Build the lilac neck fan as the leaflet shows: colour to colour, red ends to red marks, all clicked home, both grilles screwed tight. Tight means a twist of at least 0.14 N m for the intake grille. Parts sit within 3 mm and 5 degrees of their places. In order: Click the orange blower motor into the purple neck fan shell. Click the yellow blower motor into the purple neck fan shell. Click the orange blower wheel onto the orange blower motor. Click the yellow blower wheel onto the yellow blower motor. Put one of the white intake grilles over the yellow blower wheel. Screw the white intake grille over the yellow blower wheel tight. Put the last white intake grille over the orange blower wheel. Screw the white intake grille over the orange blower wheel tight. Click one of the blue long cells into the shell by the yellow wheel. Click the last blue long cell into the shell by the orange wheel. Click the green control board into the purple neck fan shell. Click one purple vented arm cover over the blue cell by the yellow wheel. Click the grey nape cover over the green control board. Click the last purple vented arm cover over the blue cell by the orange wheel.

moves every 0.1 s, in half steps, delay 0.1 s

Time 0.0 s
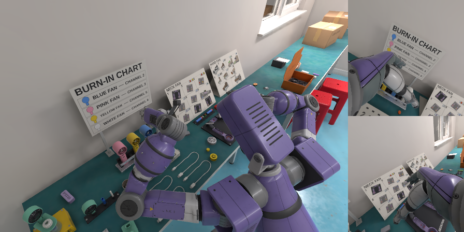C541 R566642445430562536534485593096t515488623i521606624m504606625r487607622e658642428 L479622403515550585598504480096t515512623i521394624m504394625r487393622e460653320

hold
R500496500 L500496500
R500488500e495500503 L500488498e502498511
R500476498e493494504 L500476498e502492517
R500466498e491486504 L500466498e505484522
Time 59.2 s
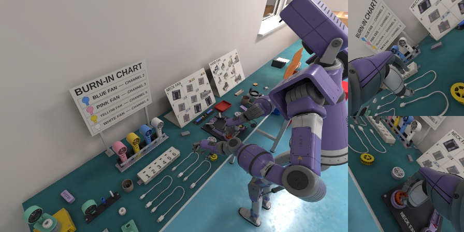C541 R582710448500600500405500531007t516538621i523560624m506560623r490540565e663669489 L529698402462592505575534444051t515487624i524420625m506420626r490460566e597635322

R500506500t499487505i501507503m501506504r500500502
R498512500i500504501m501504502r500500501
R500516500
R500516500
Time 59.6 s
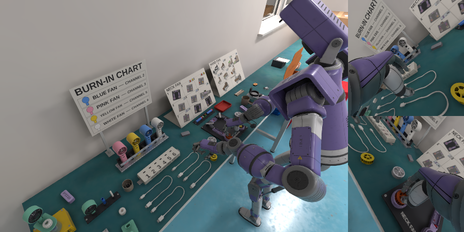C541 R582711448500600500405500531013t515534624i523562625m506562625r490540565e664669489 L529698402462592505575534444051t515487624i524420625m506420626r490460566e597635322

R502520500e500500502
R502526500i501502501
Rt500498500m500502501
Rm500503501
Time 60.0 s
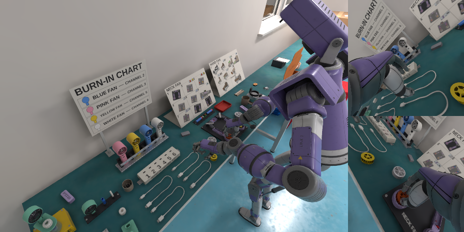C541 R581712448499600500405499531016t515531624i523561625m506562624r490540566e663669489 L530698402462592505575534444051t515487624i524420625m506420626r490460566e597635322

Ri501503501
Ri501504501
R504518501t501496501i501508502m500507502 L501500502
R504498501t501489501i501516501m500514502 L522498511500506498500
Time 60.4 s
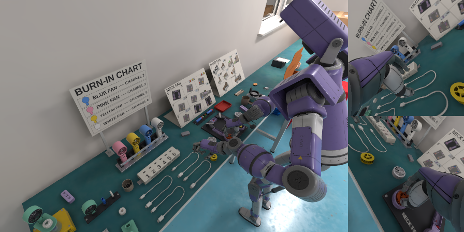C541 R581712448499600500405499531016t515530624i523561625m506562624r490540566e663669489 L530698402462592505575534444051t515487624i524420625m506420626r490460566e597635322

R505470503501502502500t501480501i501523501m499522501 L544498521499510496500
R512436517503506515500t501477500i501528499m499527499 L567496530497516495500
R527418535504510528500t500484500i500516499m500516499e539492536 L580500535496518493500e505492495
R544434560503512531500t499492499i499505499m501505499e568490553 L584510536497518493500e504498499
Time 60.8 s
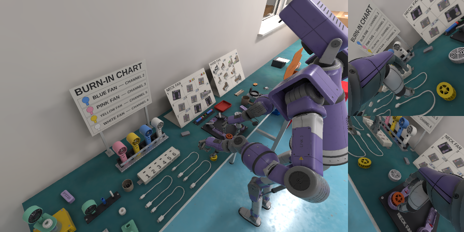C541 R582706449495600501406495532054t516514625i524583626m506583626r490540566e665669491 L537698405464593507572532439051t515487624i524420625m506420626r490460566e599634321

R554460578503512530500i499498500m501498500e591486558 L575524532497518493500e505508503
R561482588504512526500e610482559 L550542522497518493500e504516507
R564492593505512524500e615472554 L524552512499516496500e500518508
R564500595504512517500e610464546 L506540501e499510506
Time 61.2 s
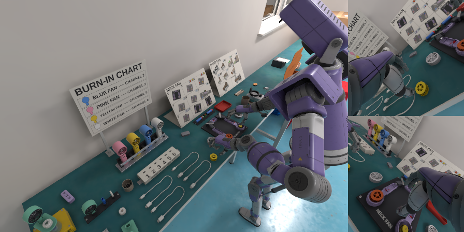C541 R593696466473596505413473540067t515506624i524588625m506588625r490540566e682666502 L553704412470595509564527429051t515487624i524420625m506420626r490460566e600636322

R561500592505514514500e601458540 L500514500500502498500e498502501
R561502592506514512500e593452534 L500502498e498498500
R561502592506514510500e589446531
R561502592504512507500t500501500
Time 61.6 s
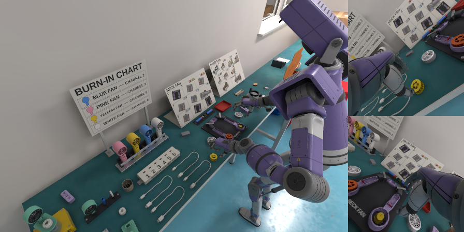C541 R604695483465593511419464546067t515506624i524588625m506588625r490540566e703658510 L553707412471595510563527427051t515487624i524420625m506420626r490460566e600637322

R559500592504512507500
R559502592505514505500
R557502589506514501500
R559502592507514496500e547436517
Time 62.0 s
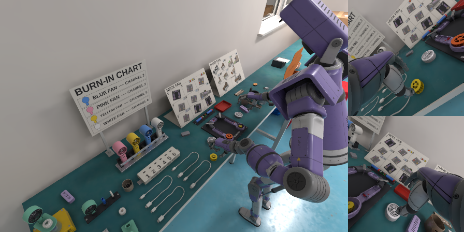C541 R618696504462591518426458553066t515506624i524588625m506588625r490540566e719646514 L553707412471595510563527427051t515487624i524420625m506420626r490460566e600637322

R557502591508514492500e537438517
R557502591509516490500e532442514
R555502589509516488500
R549504579508514485500
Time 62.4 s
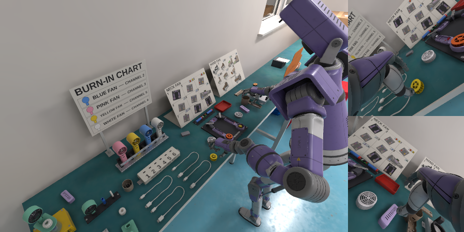C541 R630696523469591526429460558066t515506624i524588625m506588625r490540566e728633517 L553707412471595510563527427051t515487624i524420625m506420626r490460566e600637322

R538508564507512487500
R522508536504508491500
R509504512503504497500
hold
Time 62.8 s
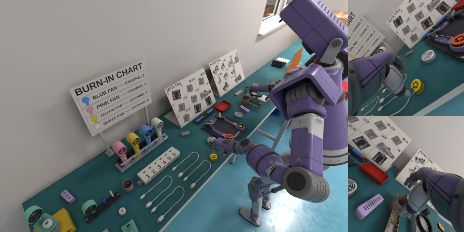C541 R637697534478592531430463561066t515506624i524588625m506588625r490540566e731627518 L553707412471595510563527427051t515487624i524420625m506420626r490460566e600637322

hold
L493514504495502485500
L486530507490502471500
L480538508488500464500
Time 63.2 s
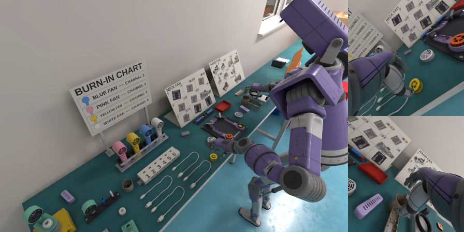C541 R638697534478592532431462562066t515506624i524588625m506588625r490540566e731627518 L553709412477597508564521426051t515487624i524420625m506420626r490460566e597636323

L483538504488500464500
L489536502492500473500
R500500500 L494534501495500485500
L500524500498500491500
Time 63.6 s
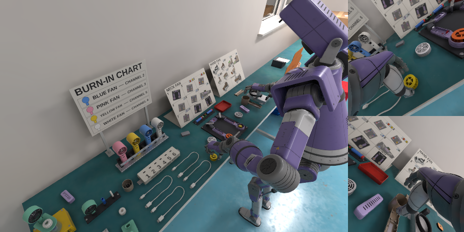C541 R638697534478592532431462562066t515506624i524588625m506588625r490540566e731627518 L551717413498600501567502426051t515487624i524420625m506420626r490460566e579631329

hold
hold
hold
Lt500495500i500505500m500505500
hold
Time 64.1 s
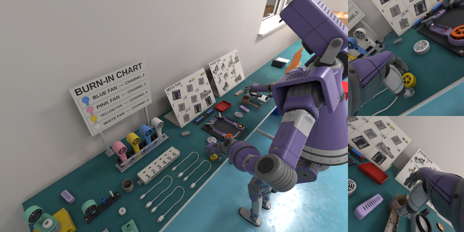C541 R638697534478592532431462561066t515506624i524588625m506588625r490540566e731627518 L551719413500600500567500425051t515486624i524421625m506420626r490460566e578632331

Lt500495500i500505500m500505500
Lt500496500i500505500m500505500
Lt500496500i500505500m500505500
Lt500496500i500505500m500505500
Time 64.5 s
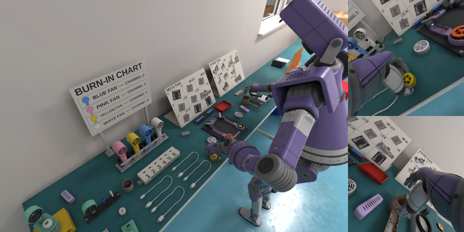C541 R638697534478592532431462561066t515506624i524588625m506588625r490540566e731627518 L551719413500600500567500425039t515481625i524427625m506427626r490460566e578632331

Lt500501500i500505500m500501500
Lt500496499i500501499m500502499
Lt500490498i499503499m500504498r500500498
Lt501484497i499504499m500506498r500500497
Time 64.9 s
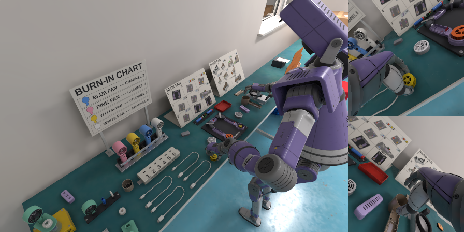C541 R638697534478592532431462561066t515506624i524588625m506588625r490540566e731627518 L551719413500600500567500425037t515481625i524430625m506429625r490460566e578632331

L498486500t501484497i499506499m500507498
L498460500i499507499m500508498r500500497
L499430506r500500497
L502410517
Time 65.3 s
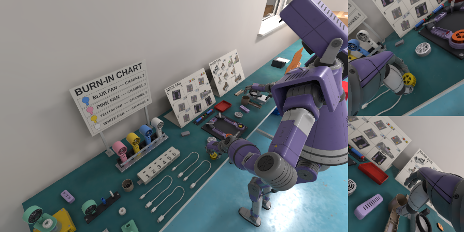C541 R637697534478592532431462561066t515506624i524588625m506588625r490540566e731627518 L550714413500600500567500426035t515479624i523430625m506429625r490460563e577629330

L510416535r500500497
L518442554e486512515
L522464565500498500500r500499497e512574517
L534478574e526614531
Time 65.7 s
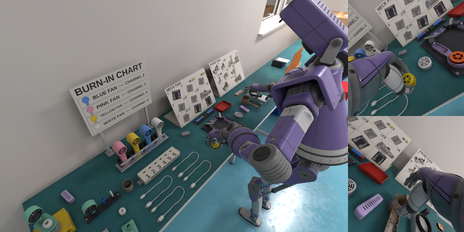C541 R638697534478592532431462562066t515506624i524588625m506588625r490540566e731627518 L553699421500600500567500426035t515479624i523430625m506429625r490460559e571621332

L550486586
L562496593r500499498
L566498594
L574498589500502500500
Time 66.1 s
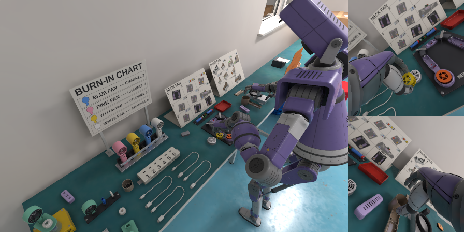C541 R638697534478592532431462561066t515506624i524588625m506588625r490540566e731628518 L564697438500600500567500426035t515479624i523430625m506429625r490458557e576646341

L575498583r500498499
L582500581
L585500575
L590500570e548554591
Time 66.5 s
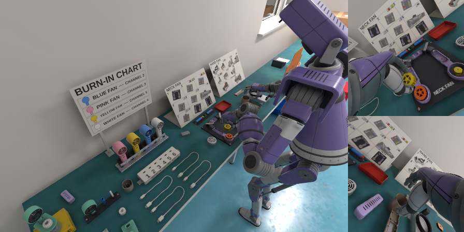C541 R638697534478592532431462562066t515506624i524588625m506588625r490540566e731627518 L580697455500600500567500426035t515479624i523430625m506429625r490456555e584666361

L592502563e550544584
L595510559e555536579
L593520559e559530571
L569538549
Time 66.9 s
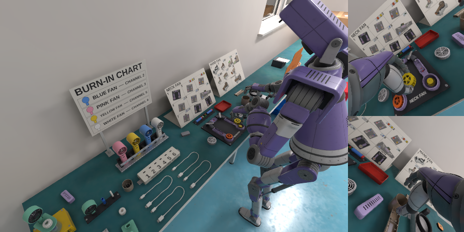C541 R638697534478592532431462562066t515506624i524588625m506588625r490540566e731628518 L599698467500600500567500426035t515479624i523430625m506429625r490456555e595676379

L540558532
L516554512
L503526503
hold
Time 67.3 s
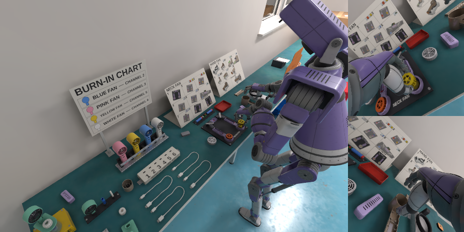C541 R638697534478592532431462562066t515506624i524588625m506588625r490540566e731627518 L606707473500600500567500426035t515479624i523430625m506429625r490456555e602678384

hold
L500504498
L500518498
L500534500
L500534500
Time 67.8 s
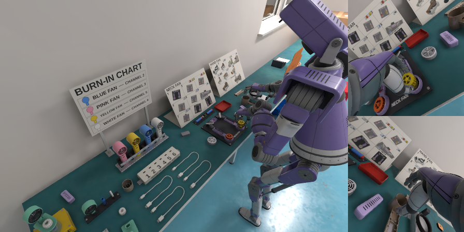C541 R638697534478592532431462561066t515506624i524588625m506588625r490540566e731627518 L606709473500600500567500425035t515479624i523430625m506429625r490456555e603678383

L500524500
L500514500
hold
hold
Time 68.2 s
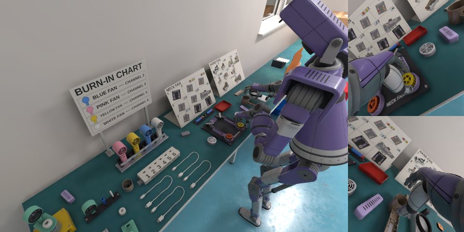C541 R638697534478592532431462561066t515506624i524588625m506588625r490540566e731627518 L606714473500600500567500426035t515479624i523430625m506429625r490456555e603678382

Lt500489498i500505499m500505499
Lt500496500i500502500m500502500
Lt500501500i500499500m500499500
L500500500t500501500i500498500m500498500
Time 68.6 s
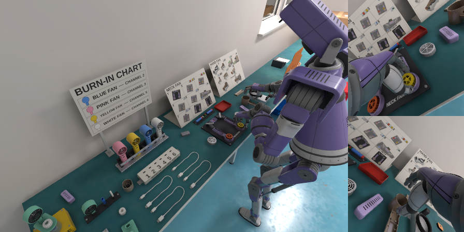C541 R638697534478592532431462561066t515506624i524588625m506588625r490540566e731627518 L606714473500600501567501426036t515481625i524430626m506430625r490456555e603678382

L500488498t500501500i500497500
L499474498t500502500i500497500m500497501e492498506
L498476500t500505500i500493500m500495500r500501502e492498506
Lt500504500m500495500r500502505e495500505
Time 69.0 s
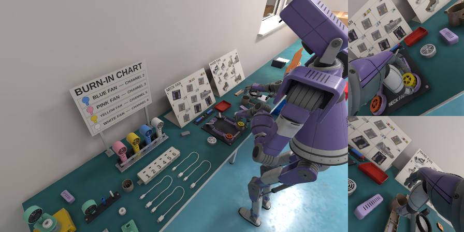C541 R638697534478592532431462561066t515506624i524588625m506588625r490540566e731627518 L606712473500600500567500426040t515482625i524427626m506427625r490456555e603678383

Lt500502500i500496500m500496500r500503506
Lr500502507
Lt500495500i500503500m500502501r500501506
Lt500490500i500509500m500509500
